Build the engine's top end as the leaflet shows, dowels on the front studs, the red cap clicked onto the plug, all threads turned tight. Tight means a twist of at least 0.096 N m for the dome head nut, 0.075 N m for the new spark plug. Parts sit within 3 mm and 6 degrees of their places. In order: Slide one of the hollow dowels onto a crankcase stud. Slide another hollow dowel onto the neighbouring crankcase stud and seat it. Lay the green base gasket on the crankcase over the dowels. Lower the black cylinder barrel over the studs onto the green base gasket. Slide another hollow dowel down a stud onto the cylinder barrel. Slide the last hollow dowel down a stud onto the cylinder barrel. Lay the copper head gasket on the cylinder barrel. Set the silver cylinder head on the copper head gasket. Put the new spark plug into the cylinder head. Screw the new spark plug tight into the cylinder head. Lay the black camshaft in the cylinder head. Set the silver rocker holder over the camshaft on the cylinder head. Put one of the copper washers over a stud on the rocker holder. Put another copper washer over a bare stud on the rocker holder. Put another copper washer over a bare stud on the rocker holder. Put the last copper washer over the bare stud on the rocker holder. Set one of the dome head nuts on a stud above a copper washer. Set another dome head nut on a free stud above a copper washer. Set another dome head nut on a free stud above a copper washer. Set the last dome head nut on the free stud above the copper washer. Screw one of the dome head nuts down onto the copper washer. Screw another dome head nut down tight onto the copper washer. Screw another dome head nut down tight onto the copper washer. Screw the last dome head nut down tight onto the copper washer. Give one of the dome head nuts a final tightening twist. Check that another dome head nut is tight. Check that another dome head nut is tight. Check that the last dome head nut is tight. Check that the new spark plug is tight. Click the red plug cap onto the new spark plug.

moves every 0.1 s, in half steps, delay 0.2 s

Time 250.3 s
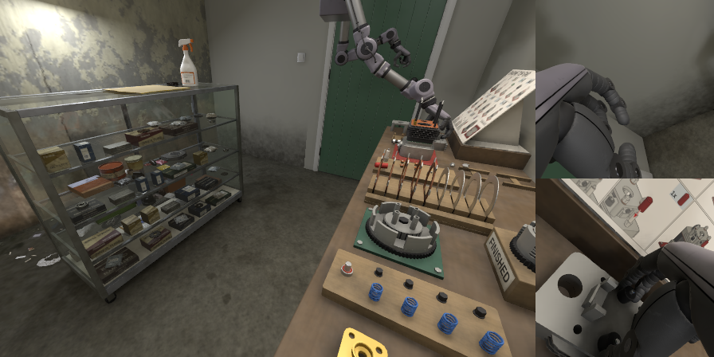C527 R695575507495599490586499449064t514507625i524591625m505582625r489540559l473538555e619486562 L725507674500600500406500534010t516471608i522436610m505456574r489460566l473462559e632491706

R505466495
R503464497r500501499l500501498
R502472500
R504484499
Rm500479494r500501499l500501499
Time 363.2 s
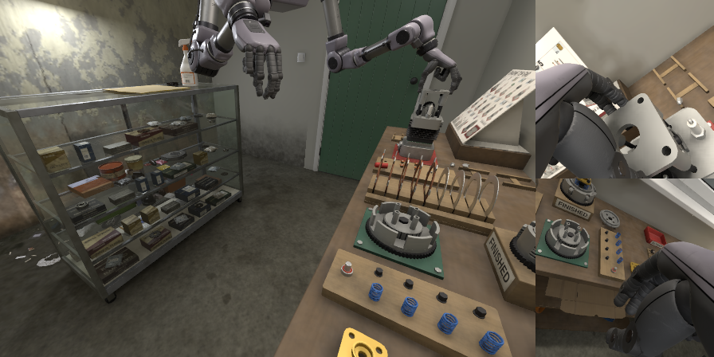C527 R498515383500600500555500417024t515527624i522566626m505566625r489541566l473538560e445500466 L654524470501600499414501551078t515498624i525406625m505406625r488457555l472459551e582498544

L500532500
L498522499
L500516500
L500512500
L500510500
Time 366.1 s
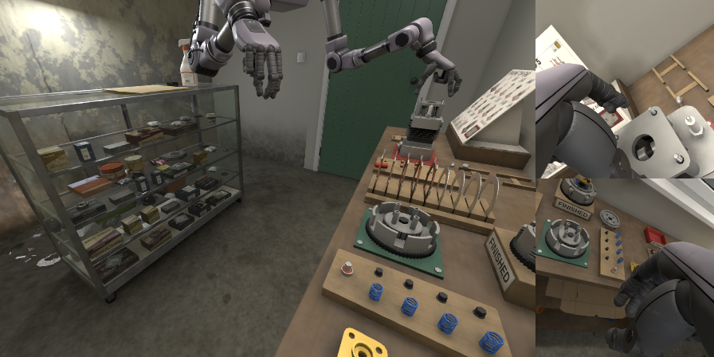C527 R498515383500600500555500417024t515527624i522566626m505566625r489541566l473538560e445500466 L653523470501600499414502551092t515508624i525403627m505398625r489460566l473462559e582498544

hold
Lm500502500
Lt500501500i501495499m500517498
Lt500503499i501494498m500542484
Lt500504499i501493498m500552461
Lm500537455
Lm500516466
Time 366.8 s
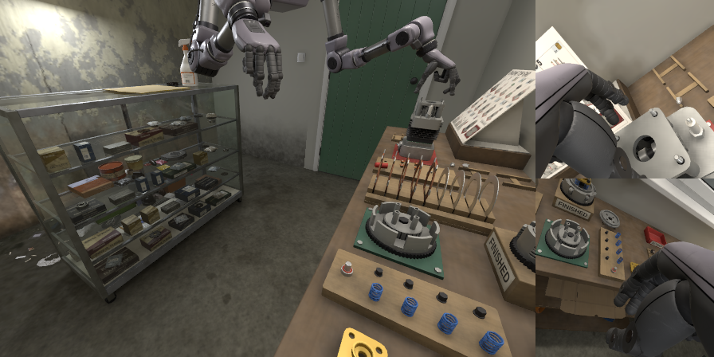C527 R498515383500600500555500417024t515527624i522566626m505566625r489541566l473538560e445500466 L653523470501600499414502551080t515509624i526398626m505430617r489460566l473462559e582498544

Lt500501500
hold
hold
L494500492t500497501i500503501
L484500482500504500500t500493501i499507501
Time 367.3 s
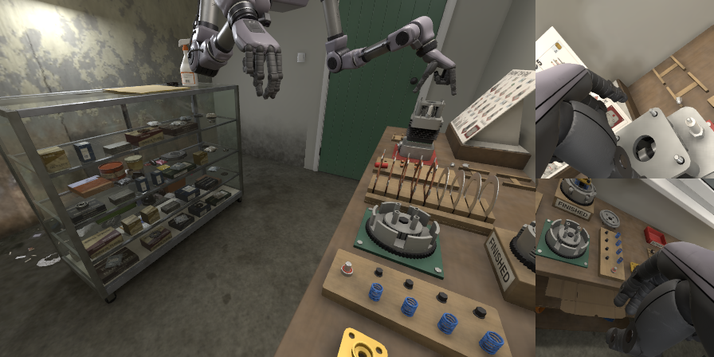C527 R498515383500600500555500417024t515527624i522566626m505566625r489541566l473538560e445500466 L653523470501600499414502551072t515513623i526395625m505457575r489460566l473462559e582498544

L468500466500510500500t500490501i499510501
L454500449500514500500t500489500i499510500
L438500431500518500500t500490499i499510498
L427502419500520500500t500490493i499510493
L422514415498522499500t500490489i499510489
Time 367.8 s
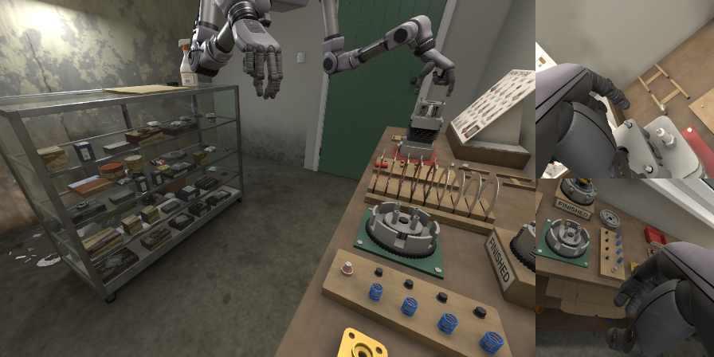C527 R498515383500600500555500417024t515527624i522566626m505566625r489541566l473538560e445500466 L645523461501600499418502558053t515500624i525407626m505457574r489460566l473462559e576500536

L427534422497522500500t500490485i499509486
L446568443499516502500t500490490i499509490
L471600469500508500500t500490495i499509495
L489620488t500489499i499510499
L496624499t500494499i499505499m500500499
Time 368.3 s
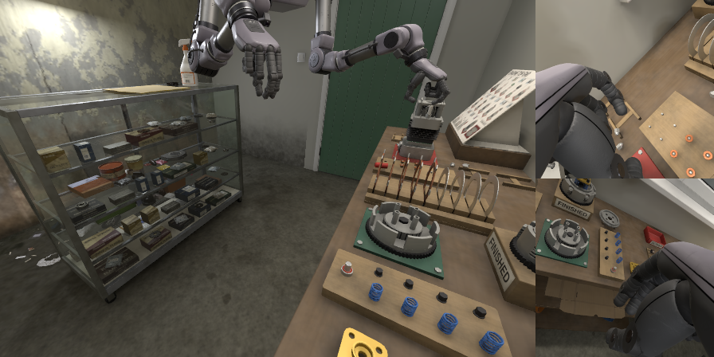C527 R498515383500600500555500417024t515527624i522566626m505566625r489541566l473538560e445500466 L628537442501600499430502571026t515482609i523426610m505457574r489460566l473462559e556500519

L500622503t500500499i500501500m500499500
L502618504t500499500i500501500
L502602504i500502501
L505580504i500501500
L503556503t500493498i499508497m500501498r500500499l500500499
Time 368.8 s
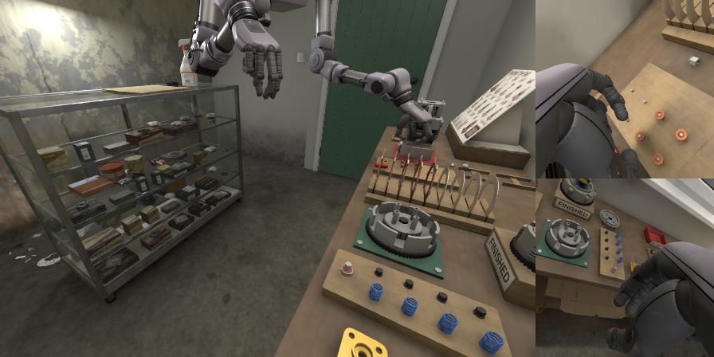C527 R498515383500600500555500417024t515527624i522566626m505566625r489541566l473538560e445500466 L627568441501600498430502572017t516476608i523432609m505456574r489460566l473462559e559500519

L500534503t499500500i500501500m500501500r500500501l500500501
L502514501t501497499i500503499r500500499l500501500
L502504501t500502501i500496502m500500501r500500501l500500501
hold
hold
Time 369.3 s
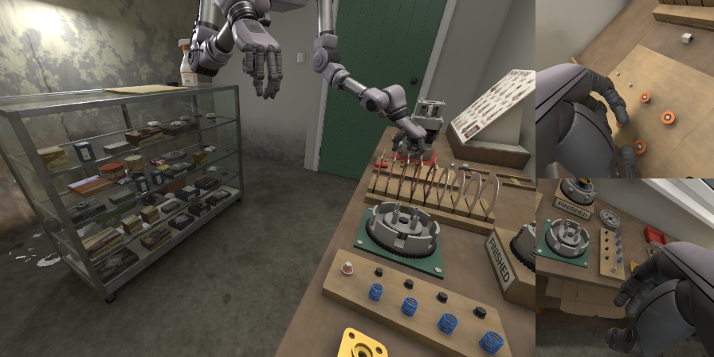C527 R498515383500600500555500417024t515527624i522566626m505566625r489541566l473538560e445500466 L627576442501600498430502571011t516472608i523435609m505457574r489460566l473463559e561499518

hold
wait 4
L499508502
L500516503
L500522503
L499524504
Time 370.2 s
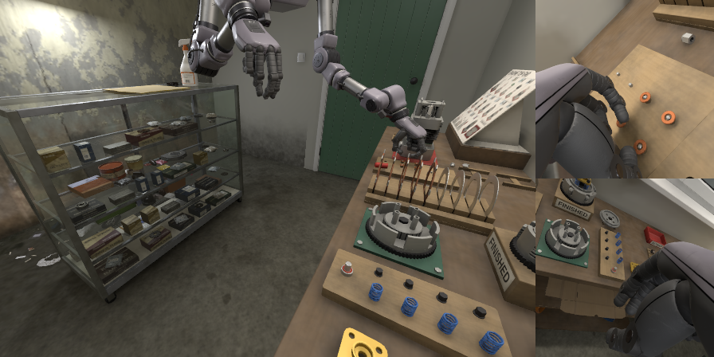C527 R498515383500600500555500417024t515527624i522566626m505566625r489541566l473538560e445500466 L627577442501600498430502571014t515474608i523433610m505457574r489460566l473462560e561499518

L499522504
L500516500
L501508498
hold
hold
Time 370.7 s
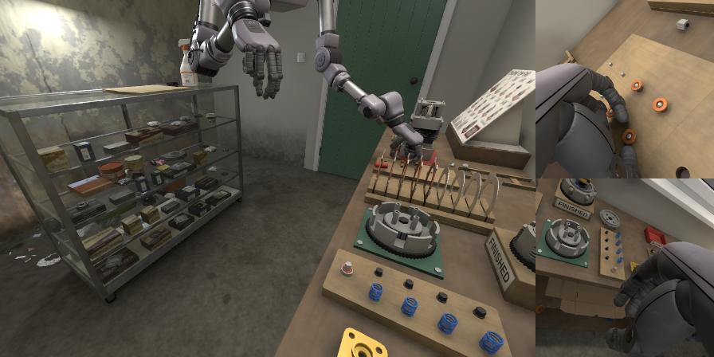C527 R498515383500600500555500417024t515527624i522566626m505566625r489541566l473538560e445500466 L627583442501600498430502571014t515474608i523433610m505457574r489460566l473462560e563499516

hold
Lt500496500i500504500
Lt500494500i499505500
Lt500495500i499505500
Li499506500
Li499506500
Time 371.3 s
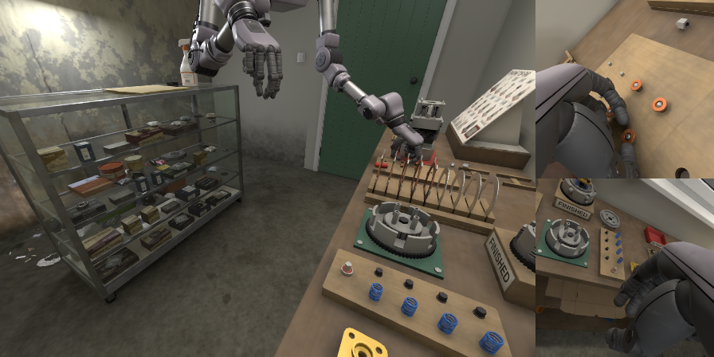C527 R498515383500600500555500417024t515527624i522566626m505566625r489541566l473538560e445500466 L627583442501600498430502571008t515470609i522437610m505457574r489460566l473462560e563499516

Lt500499500i500506500
Lt500498500i500506500
Lt500500499i500502498r500500499
Lt501497498i500503497m500500497r500500497l500500498
hold
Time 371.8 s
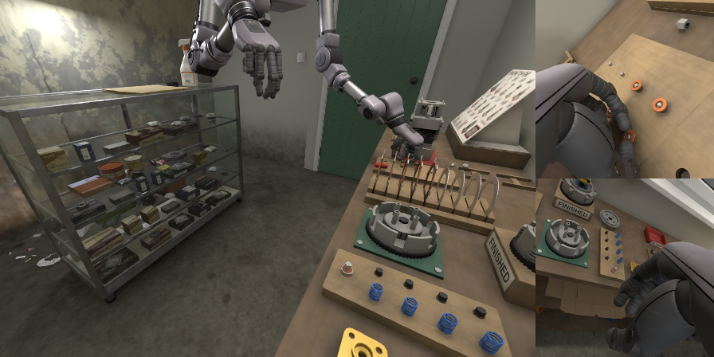C527 R498515383500600500555500417024t515527624i522566626m505566625r489541566l473538560e445500466 L627583442501600498430502571003t515468609i522444611m505457574r489460566l473462560e563499516

L499498502t501495498i500503499m500500497r500500497l500500497
L500496500m500500497r500500497
L500490500m500500497r500500497l500500498
L501484498t500496499m500500497r500500497l500500498
L500484500
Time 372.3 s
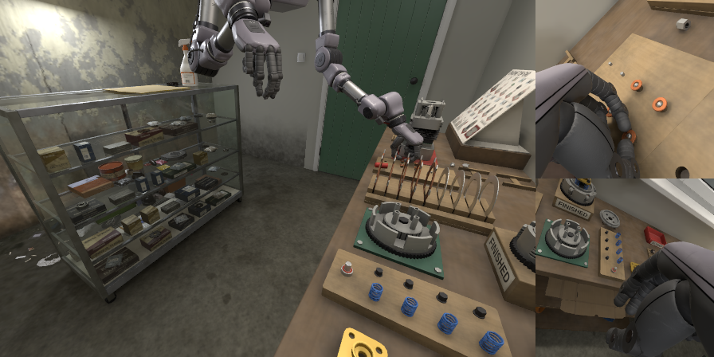C527 R498515383500600500555500417024t515527624i522566626m505566625r489541566l473538560e445500466 L627582443501600498430502571002t516467608i522444609m505457569r489460561l473462556e563499517

L500484500i500504498m500500497r500499498l500499498
L500488500
hold
hold
hold
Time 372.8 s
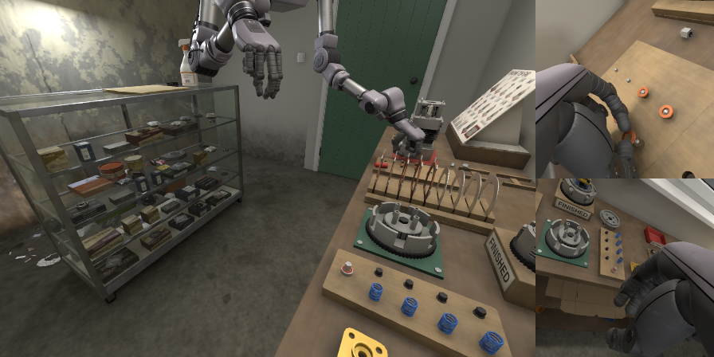C527 R498515383500600500555500417024t515527624i522566626m505566625r489541566l473538560e445500466 L627578443501600498430502571002t515467608i522444609m505457566r488459559l473461554e561500518

L497490497
L497476495
L492454491
L487434487
L483412483
L487394484500502500500
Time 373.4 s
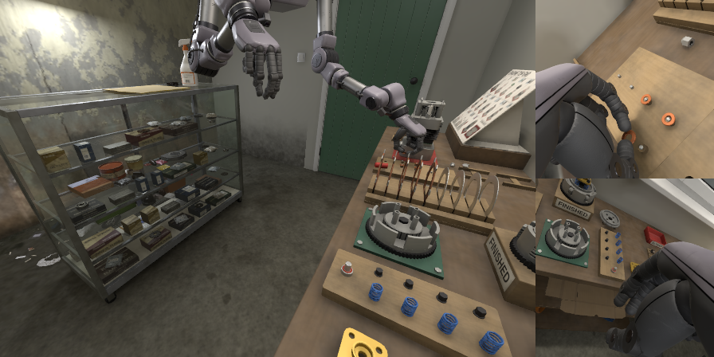C527 R498515383500600500555500417024t515527624i522566626m505566625r489541566l473538560e445500466 L626571441501600498430503571002t515467608i522444609m505457566r488459559l473461554e557500519

L501382496500506500500
L518384512502508501500
L539392532502512501500
L557400544500516500500
L571416558500520500500
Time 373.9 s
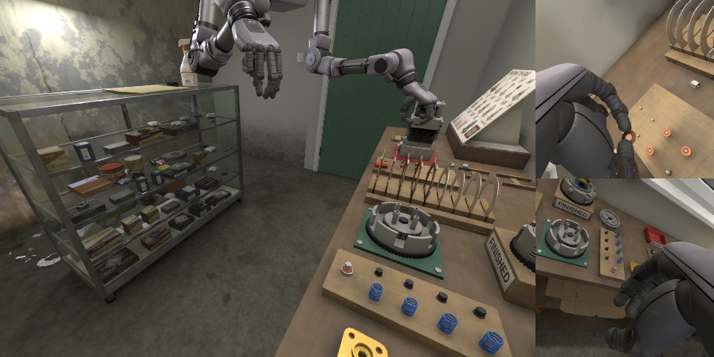C527 R498515383500600500555500417024t515527624i522566626m505566625r489541566l473538560e445500466 L625545440501600498432503573002t515467608i522444609m505457566r488459559l473461554e554500519

L580430566502526501500
L588452569502530501500
L594468572500532500500
L597484574500536500500
L592498570499534502500
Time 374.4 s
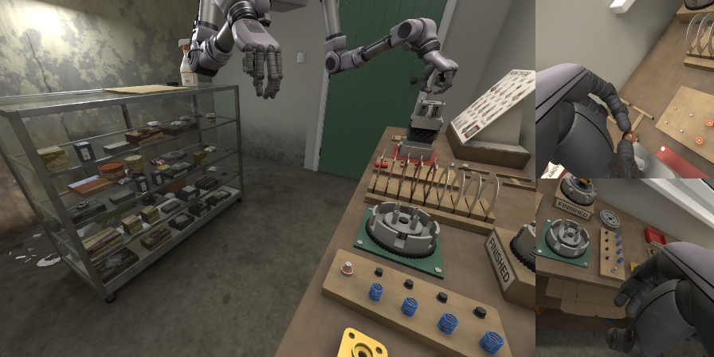C527 R498515383500600500555500417024t515527624i522566626m505566625r489541566l473538560e445500466 L647523457501600498452502588002t515467608i522444609m505457566r488459559l473461554e589495543

L575512557499528502500
L551524539499518502500
L524530517499510502500
L506526505
L500516500
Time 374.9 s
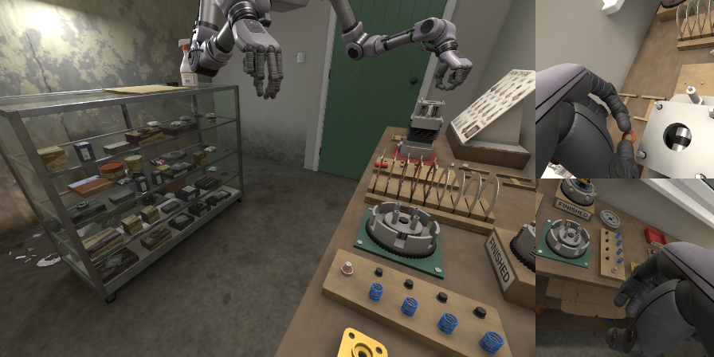C527 R498515383500600500555500417024t515527624i522566626m505566625r489541566l473538560e445500466 L666525472500600498475502597002t515467608i522444609m505457566r488459559l473461554e608483557

hold
L500502500
hold
hold
hold
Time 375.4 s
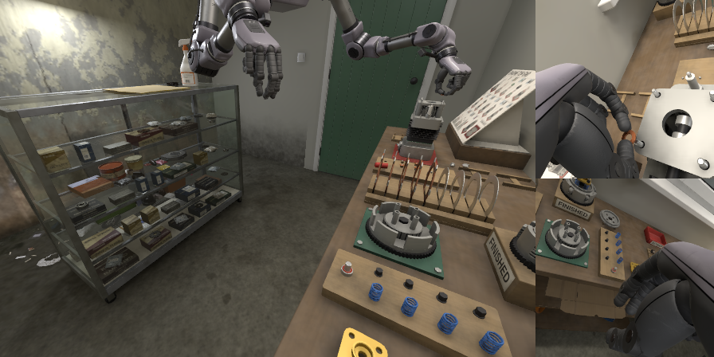C527 R498515383500600500555500417024t515527624i522566626m505566625r489541566l473538560e445500466 L666528472500600497476502597002t515467608i522444609m505457566r488459559l473461554e607483557

L500506500
L500512500
L500514500
L500512500500500497500
L500512500
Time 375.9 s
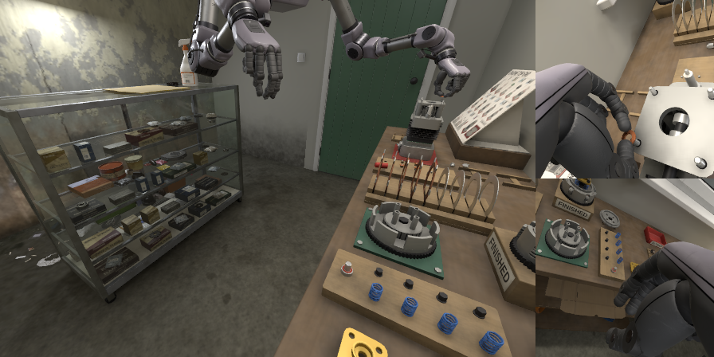C527 R498515383500600500555500417024t515527624i522566626m505566625r489541566l473538560e445500466 L666530472499600497476502597002t515467608i522444609m505457566r488459559l473461554e606484556

L497512500
L500510500
L500508500
L500506500
L500504500
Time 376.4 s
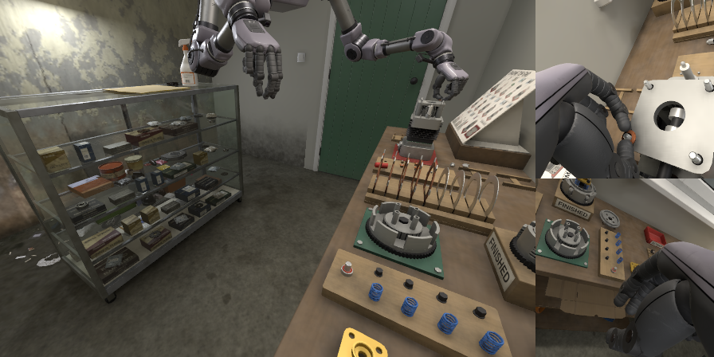C527 R498515383500600500555500417024t515527624i522566626m505566625r489541566l473538560e445500466 L666533473501600497476503597002t515467608i522444609m505457566r488459559l473461554e605485555

L500504500
hold
L500500500
hold
Lt502497499i500503499m500499500l500500499
Lt501499500i500501500m500499500l500500499
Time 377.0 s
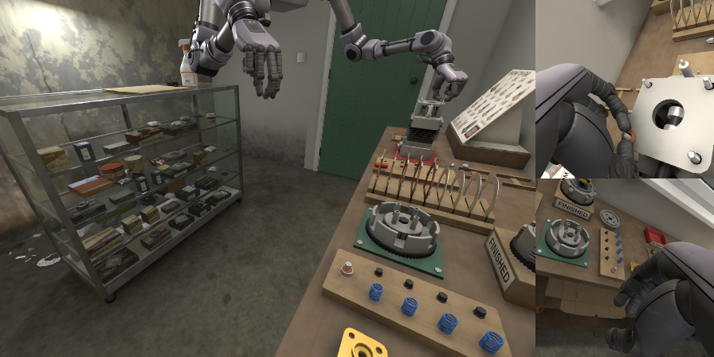C527 R498515383500600500555500417024t515527624i522566626m505566625r489541566l473538560e445500466 L666534472501600497476503597002t515467608i522444609m505457566r488459559l473461554e605485555

Lt500501500i500499500m500501500l500500501
Lm500501500l500500501
Lt499502500i500499500
Li500498500
Lt500504500i501497500
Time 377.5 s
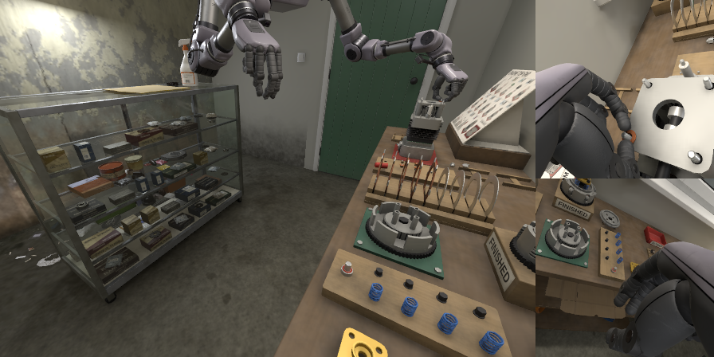C527 R498515383500600500555500417024t515527624i522566626m505566625r489541566l473538560e445500466 L666534472501600497476503597003t515468608i522443610m505457566r488459559l473461554e605485555

Lt500508500i501492500m500500503r500501502l500500501
Lt501508500i501491500m500500505r500501505l500501503
Lt501505500m500500506r500501506l500501504
Lm500500505l500501504
Lt500499501r500500503
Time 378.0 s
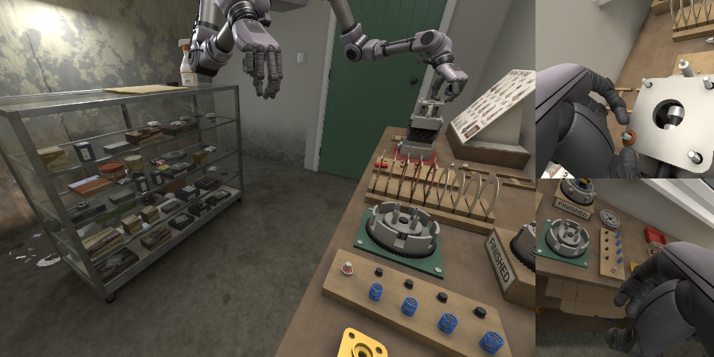C527 R498515383500600500555500417024t515527624i522566626m505566625r489541566l473538560e445500466 L666534472501600497476503597016t516476608i523434610m505457570r489460563l473462557e605485555

Lt500498501m500499502
L500492500t500498500
L500482500
L497468497500498500500
L492460491500494500500
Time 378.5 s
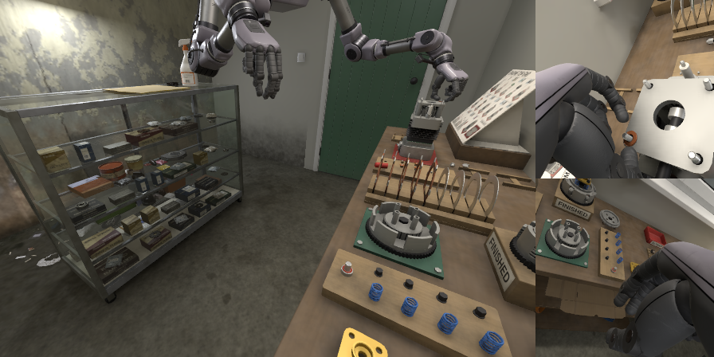C527 R498515383500600500555500417024t515527624i522566626m505566625r489541566l473538560e445500466 L666533472501600497476503597015t516475609i523433610m505456574r489460566l473463559e605485555

L478472477500484500500
L462488461499474502500
L445498447499466502500
L437500435500458500500
L426500424500450500500
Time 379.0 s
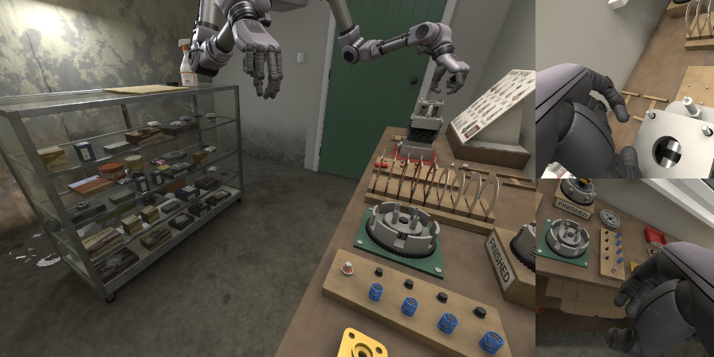C527 R498515383500600500555500417024t515527624i522566626m505566625r489541566l473538560e445500466 L660526466500600497462503592015t516475608i523433610m505456574r489460566l473463559e601488553

L418502417502444501500
L418512417503446500500
L426526424501450498500
L440560441501462498500
L459594461501474498500
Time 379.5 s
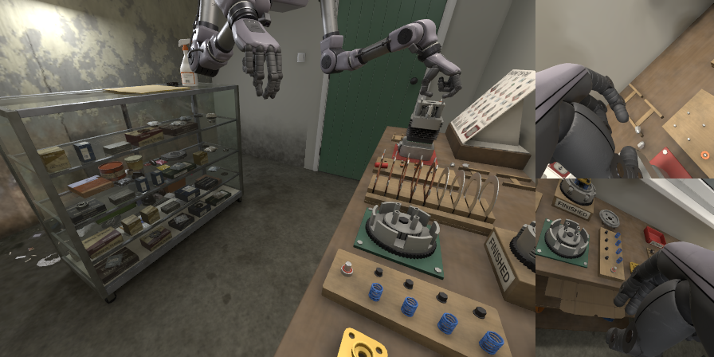C527 R498515383500600500555500417024t515527624i522566626m505566625r489541566l473538560e445500466 L640527446501600498424502564015t516475608i523433610m505456574r489460566l473463559e571500524

L481614482
L494618495500496500500
L502618501
L503612503
L503598503
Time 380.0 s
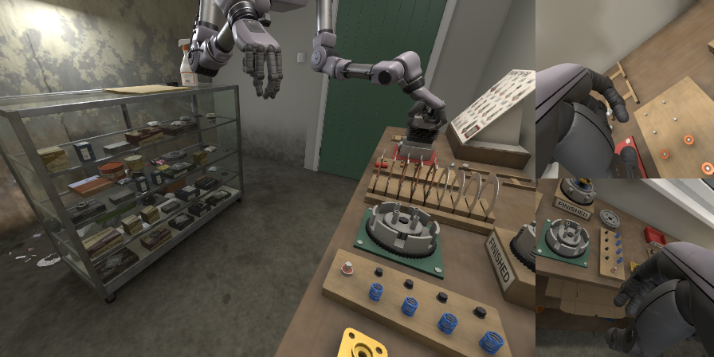C527 R498515383500600500555500417024t515527624i522566626m505566625r489541566l473538560e445500466 L632557438501600499414502550015t516475608i523433610m505456574r489460566l473463559e559498514

L500580503
L502552501
L502530501
L502514501
L502504501
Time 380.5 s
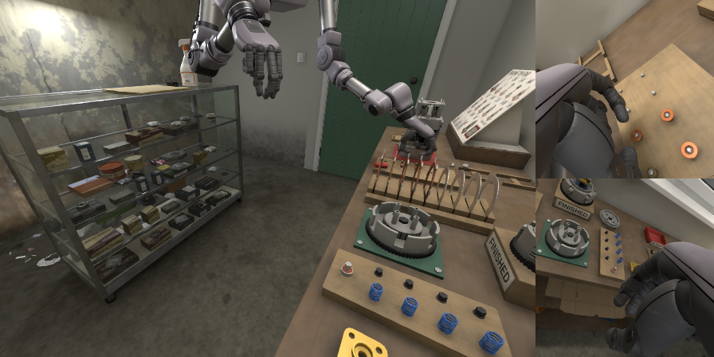C527 R498515383500600500555500417024t515527624i522566626m505566625r489541566l473538560e445500466 L632576439502600499414502551015t516475608i523433610m505456574r489460566l473463559e565497511

hold
hold
L507506498
L514516496
L519522492
L519522492
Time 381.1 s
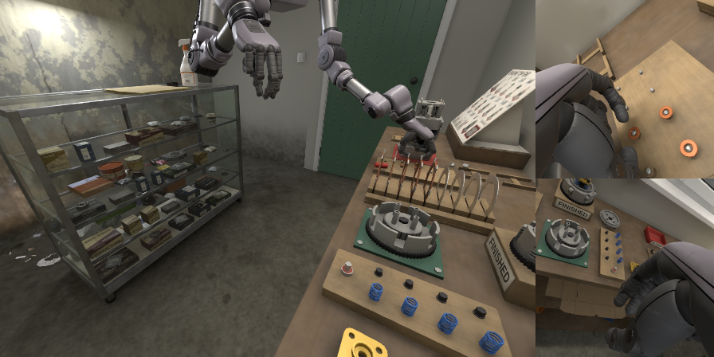C527 R498515383500600500555500417024t515527624i522566626m505566625r489541566l473538560e445500466 L633577438502600498414502551015t516475608i523433610m505456574r489460566l473463559e567496509

L512520495
L504516498
L498510499
hold
L500500500
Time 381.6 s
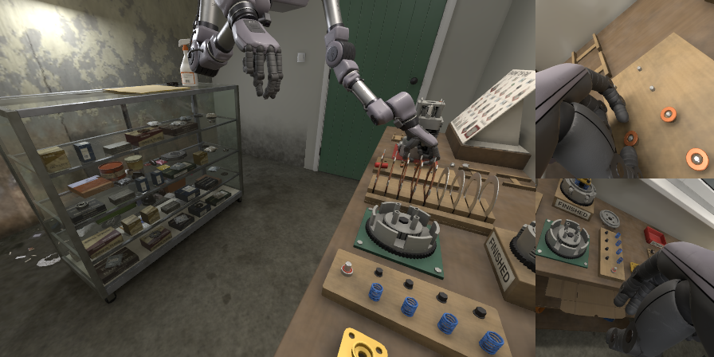C527 R498515383500600500555500417024t515527624i522566626m505566625r489541566l473538560e445500466 L636582437502600498414502551015t516475608i523433610m505456574r489460566l473463559e572494505

hold
Lt500499500i500502500
Lt500496500i500505500
hold
Lt500496500i500505500
Li500505500
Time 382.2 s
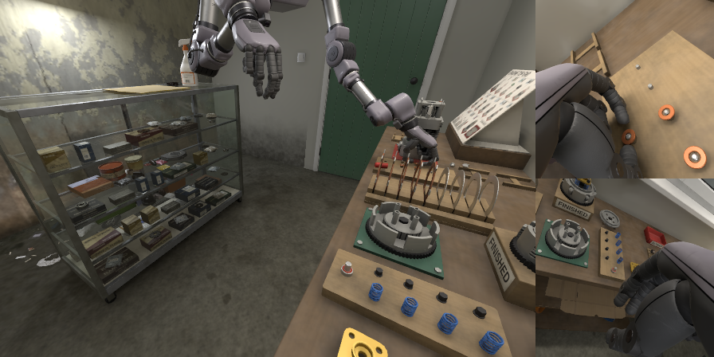C527 R498515383500600500555500417024t515527624i522566626m505566625r489541566l473538560e445500466 L636583437502600498414502551012t516473608i522436610m505456574r489460566l473463559e572494505

Li500505500
Lt500498500i500505500
Lt500497500i500505500
Lt500499500i500503500
Lt500499499i500502498
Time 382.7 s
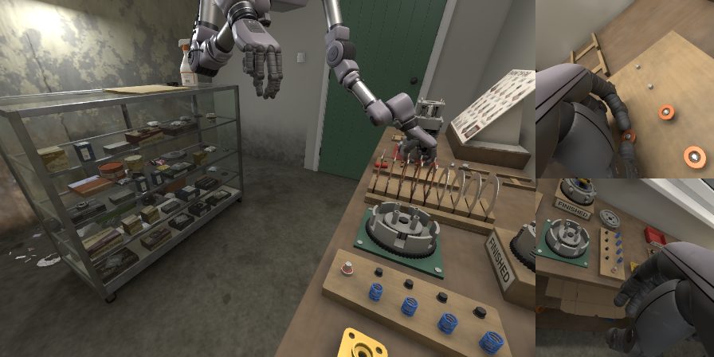C527 R498515383500600500555500417024t515527624i522566626m505566625r489541566l473538560e445500466 L636583437502600498414502551004t516469609i522443610m505456574r489460566l473463559e572494505

Lt501496498i500503497m500500497r500500497l500500498
L500498500
L500492500t500495499i499504499m500500497r500500497l500500497
L500488500m500500497r500500497
L500484500m500500497l500500498
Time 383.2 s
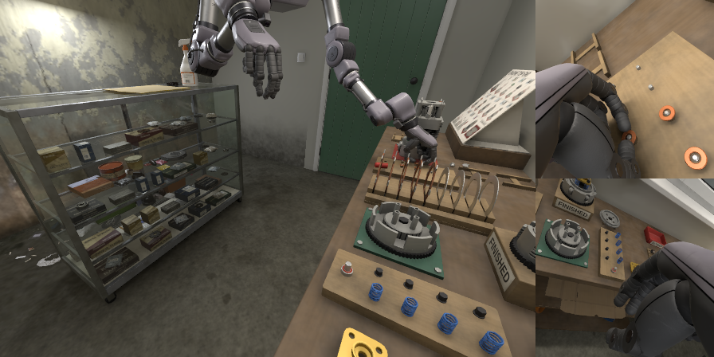C527 R498515383500600500555500417024t515527624i522566626m505566625r489541566l473538560e445500466 L636582437502600498414502551003t516468608i522445609m505456571r489460563l473463557e572494506

L500484500m500500497r500500497l500499498
L500486500
L500492500t501496498m500500498r500499498l500499498
hold
hold
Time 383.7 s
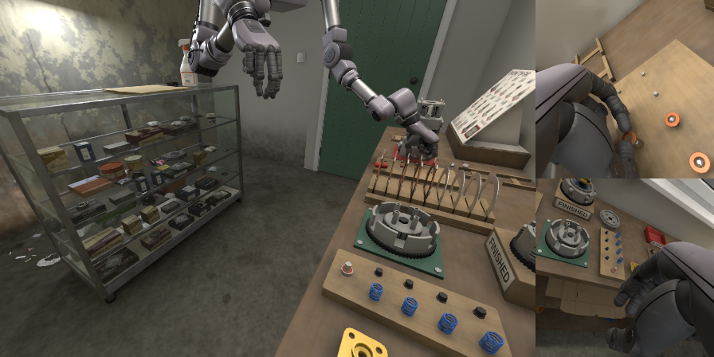C527 R498515383500600500555500417024t515527624i522566626m505566625r489541566l473538560e445500466 L636578437502600498414502551002t515468609i522445610m505456567r489460559l473462554e570495507

L500490497
L498478496
L495462491
L493444486
L491420480
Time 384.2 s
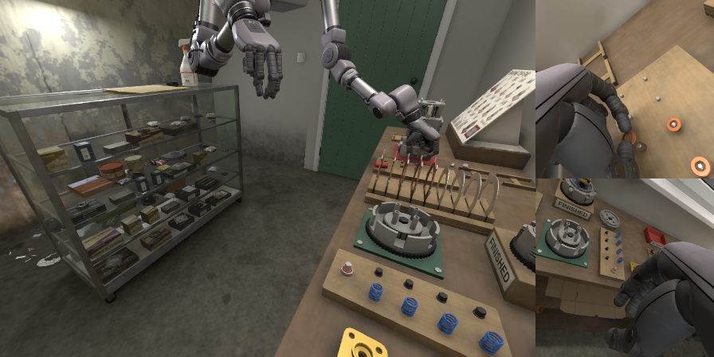C527 R498515383500600500555500417024t515527624i522566626m505566625r489541566l473538560e445500466 L636575436502600498414502551002t515468608i522445610m505456566r488459559l473461553e568496508

L488408480
L492394488500498500500
L499390502500494500500
L509392523500490500500
L518396541500488500500
